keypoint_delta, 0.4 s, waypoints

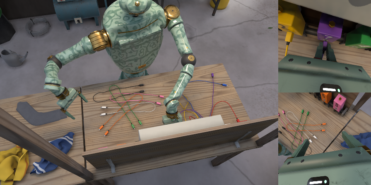R -350 1055 492, 45 86 -25, -48 0 -88, 110. L 196 1236 413, 10 82 -57, -98 -1 -20, 13. Base. Camera 1320, -1 87 49, 100 1 0

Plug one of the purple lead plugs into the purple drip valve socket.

R500501498501499501501500501 L503501488514499500489498495 B500500500
